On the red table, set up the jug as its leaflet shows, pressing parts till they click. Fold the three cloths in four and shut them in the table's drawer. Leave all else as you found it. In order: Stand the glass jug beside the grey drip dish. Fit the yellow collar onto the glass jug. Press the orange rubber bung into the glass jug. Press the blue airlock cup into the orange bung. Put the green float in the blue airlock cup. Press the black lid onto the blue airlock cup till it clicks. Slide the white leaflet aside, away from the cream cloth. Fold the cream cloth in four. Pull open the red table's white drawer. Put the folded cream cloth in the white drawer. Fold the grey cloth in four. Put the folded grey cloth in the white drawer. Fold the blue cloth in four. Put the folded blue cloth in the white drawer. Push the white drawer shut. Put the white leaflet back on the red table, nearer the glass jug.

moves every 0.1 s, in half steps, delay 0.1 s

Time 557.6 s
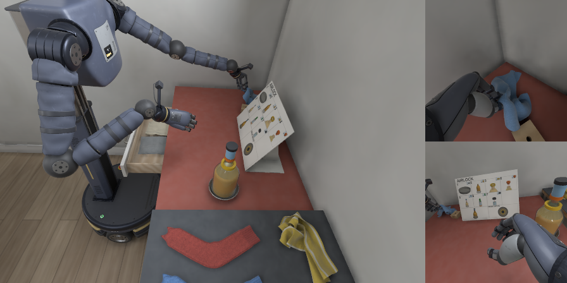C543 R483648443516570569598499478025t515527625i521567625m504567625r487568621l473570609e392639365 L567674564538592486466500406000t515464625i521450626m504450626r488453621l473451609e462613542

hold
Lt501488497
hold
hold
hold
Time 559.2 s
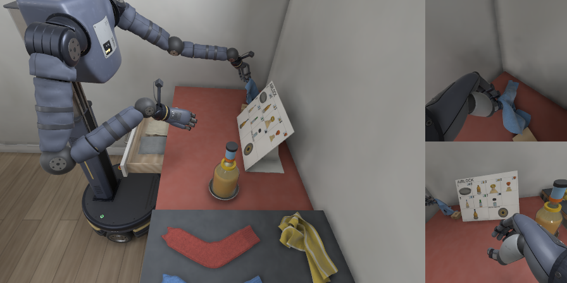C543 R483647443516570569598499478025t515527625i521567625m504567625r487568621l473570609e392636365 L569658566541590483462500408000t515462625i522449626m503451626r488453621l473451609e458611548

L502446505499506497500t501482494
L500442506498508495500m501506497
L498440506498508495500t502481493
L499436504499508497500
L497434503499510497500e498484525
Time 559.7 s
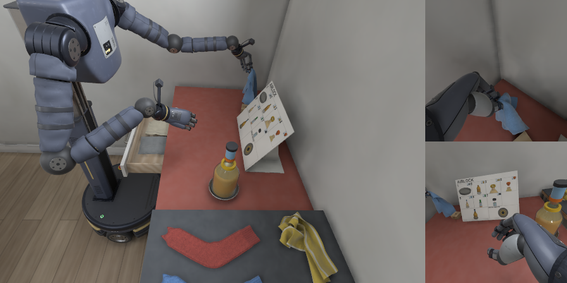C543 R483647443516570569598499478025t515527625i521567625m504567625r487568621l473570609e392636365 L569643568543588479456500410000t515463625i521450626m504451626r488453621l473451609e457610553

L494434500497510497500e494486528
L490434499497510497500
L485436495499512497500
L482438491500514500500
L475444487500514500500
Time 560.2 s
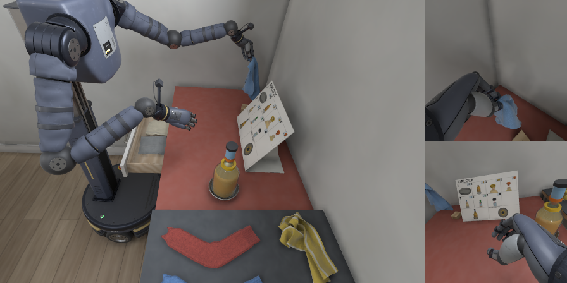C543 R483647443516570569598499478025t515527625i521567625m504567625r487568621l473570609e392636365 L567625567543586474448500415000t515463625i521450626m504451626r488453621l473451609e455607560

L470448483500514500500
L463458478499514502500
L456462474501514503500
L452470468501514503500
L449476465503514503500
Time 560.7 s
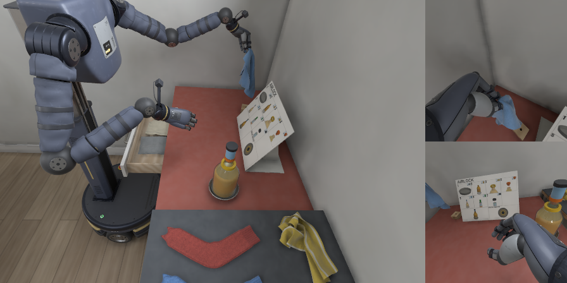C543 R483647443516570569598499478025t515527625i521567625m504567625r487568621l473570609e392636365 L558612562539587469437500422000t515463625i521450626m504451626r488453621l473451609e451607565

L446482460502514505500
L445484457504514506500e479504518
L447488453504514506500
L448492450504514506500
L453494447506514506500
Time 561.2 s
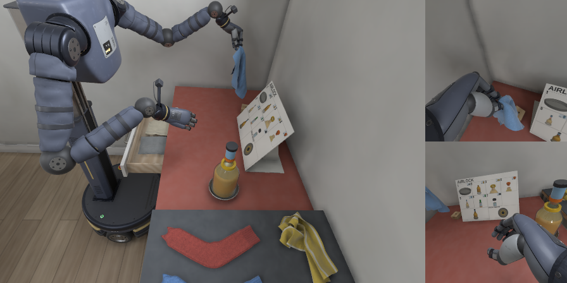C543 R483647443516570569598499478025t515527625i521567625m504567625r487568621l473570609e392636365 L543607551531589468428500431000t515463625i521450626m504451626r488453621l473451609e445609569

L456496444507512509500
L461496442506512508500
L466496441506512506500
L470498441508512507500
L474496442508512507500
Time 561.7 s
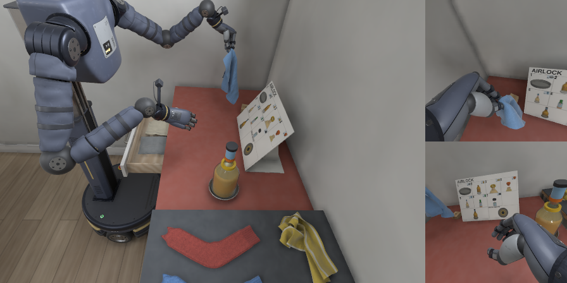C543 R483647443516570569598499478025t515527625i521567625m504567625r487568621l473570609e392636365 L531606536522593471420500439000t515463625i521450626m504451626r488453621l473451609e445611568

L478498441509512505500
L483498441509510505500
L485498441508508507500
L487498442508508507500
L489500443509508505500
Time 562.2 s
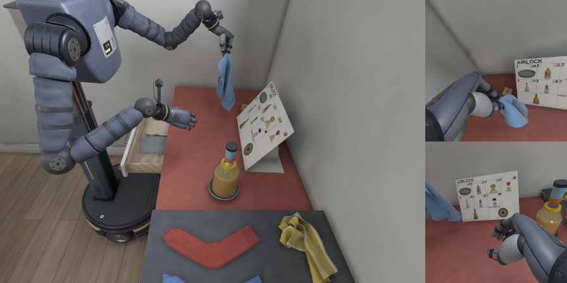C543 R483647443516570569598499478025t515527625i521567625m504567625r487568621l473570609e392636365 L525606520515596477415500447000t515463625i521450626m504451626r488453621l473451609e451610562

L490500443509508505500e527490471
L494500447509508505500e525488471
L495500449507506505500e524490468
L497500450507506505500
L497500450508506503500
